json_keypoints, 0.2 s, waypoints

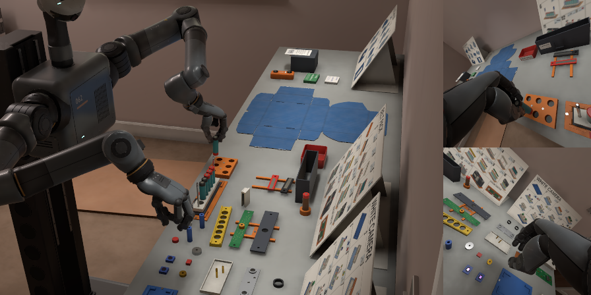R 515 -339 1011, 1 0 -100, 100 5 1, 24, tips 17 27 123, 25 67 125, 6 67 124, -13 40 67. L 434 195 953, 1 1 -100, -68 -73 -1, 9, tips 17 -32 123, 25 -61 125, 6 -56 125, -13 -40 61. Base. Camera 983 -1344 1789, -29 83 -47, 95 31 -3
{"right": {"points": [514.2, -338.8, 1130.9, 493.0, -339.8, 1010.8, 537.0, -337.7, 1011.0], "thumb": [16.7, 26.6, 123.3], "index": [25.4, 67.3, 124.7], "middle": [5.6, 67.1, 124.4], "ring": [-13.1, 40.1, 66.6]}, "left": {"points": [433.5, 193.8, 1073.0, 424.5, 183.8, 952.9, 444.4, 205.2, 953.1], "thumb": [16.6, -32.4, 123.4], "index": [24.7, -60.7, 124.8], "middle": [5.6, -55.6, 124.5], "ring": [-13.2, -40.1, 60.9]}, "base": [0.0, 0.0, 0.000]}

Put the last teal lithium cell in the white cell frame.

{"right": {"points": [514.3, -339.0, 1130.9, 492.8, -340.0, 1010.7, 537.4, -337.9, 1011.0], "thumb": [16.8, 26.6, 123.3], "index": [25.2, 67.2, 124.7], "middle": [5.6, 66.7, 124.3], "ring": [-13.2, 40.0, 66.7]}, "left": {"points": [434.5, 187.1, 1113.6, 429.0, 180.4, 993.5, 442.9, 194.8, 993.7], "thumb": [18.6, -47.9, 118.9], "index": [23.7, -51.3, 122.0], "middle": [5.6, -50.8, 121.6], "ring": [-13.2, -40.1, 58.7]}, "base": [0.2, 0.0, 0.000]}
